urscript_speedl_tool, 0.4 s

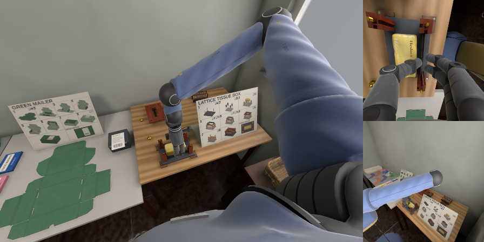R -25 670 382, 3 100 -7, 34 -8 -94, 6, tips 0 -16 176, 15 13 178, -15 13 178. Base. Head -19 48. Camera 1588, 0 75 67, 100 0 0

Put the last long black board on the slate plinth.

speedl(in_tool([0.000, 0.000, 0.000, 0.00, 0.00, 0.00]), a=5)
rq_move(236)
set_thumb([0.000, 0.000, 0.000])
set_index([0.000, 0.006, 0.000])
set_middle([0.000, 0.006, 0.000])
set_base([0.000, 0.000, 0.000])
set_head([0.00, 0.00])
